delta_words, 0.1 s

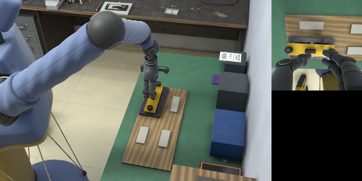R 14 1211 1312, 0 100 0, -28 1 -96, 33, tips 0 -28 176, 15 27 178, -15 27 178. Camera 2140, -4 68 74, 100 5 0

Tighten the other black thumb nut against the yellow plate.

R left 5 down 1 near 18 ccw 25 open 1t500500500i500500500m500500500
